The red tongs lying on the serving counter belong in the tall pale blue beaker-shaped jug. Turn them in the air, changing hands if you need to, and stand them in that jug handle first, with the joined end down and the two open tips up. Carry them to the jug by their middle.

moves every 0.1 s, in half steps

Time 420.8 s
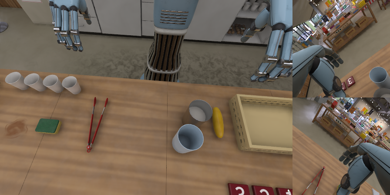C562 R443580355500600500492500400108t516523626i525655627m507655627r489656622l472656603e413556457 L562565317500600500508500600108t516477626i525345627m506345627r489344622l472344603e620562384

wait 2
Rr500488503l500497502
Rr499453501l502470515
Ri501500500r500421478l507428508
Rr501424450l509412473
Rr501455452l505439449
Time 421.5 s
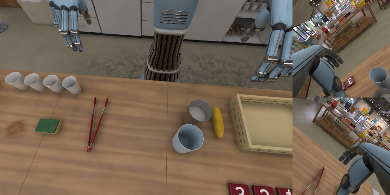C562 R443580355500600500492500400108t516523626i526655627m507655627r488578603l478585612e413556457 L562565317500600500508500600108t516477626i525345627m506345627r489344622l472344603e620562384

Rr502485471l502475456
Rr501497492l501496480
Rt500500499r501499497l502500496
Rr500500498l502500497
R498506492500502500500t500507501i500488500m500488500r500500498l501501495 L504500501
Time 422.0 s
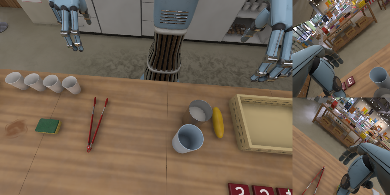C562 R443580355500600500492500400108t516524626i526655627m507655627r490564573l479561567e413556457 L562565317500600500508500600108t516477626i525345627m506345627r489344622l472344603e620562384

R494516475500508500500t500512500 L513500500
R494526460498516499500t500511500i500488500m500488500 L522500497
R494532452497526497500t500512500l501500499 L532500496
R492536452497532497500i500495500m500495500 L539500497
R492538454496536499500i500495500m500495500 L537500499
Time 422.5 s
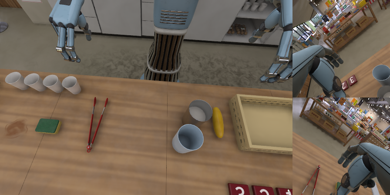C562 R441587344502600499474499404085t516539629i526641627m506641627r490563571l479561563e413567443 L569565316500600500508500600108t516477626i525345627m506345627r489344622l472344603e625563387

R493540456496536499500t500502500i500499500m500499500 L533498498
R494542458495536497500t500501500i500495501m500495500r500500498l501500497 L525500499
R492546459495536497500t500501500i500498500m500498500r500500501l501500500 L516500499
R492550459496534499500t500503499i500496500m500496500r500500499l501500499
R492552461497534497500t500511500i499493500m500493500r500500497l501500497
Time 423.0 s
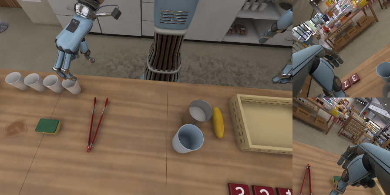C562 R439599332503600494443497418078t516541628i526635628m506636627r491563571l479561563e418578426 L575565316500600500508500600108t516477626i525345627m506345627r489344622l472344603e628563389

R491552463497536497500t500499499i500501500m500501500r500500501l501500500
R493554464496536499500t500498500
R494556466496534499500t500495499
R495558468497534497500
R493560471497536497500
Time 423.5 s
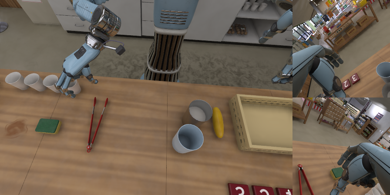C562 R437615321504599490419497442078t516542627i526636628m506636627r491563572l480561563e428589412 L575565316500600500508500600108t516477626i525345627m506345627r489344622l472344603e628563389

R494560473495536497500
R496560474495534497500e545524461
R496562478498534499500
R494562481498536499500
R497564482495536497500
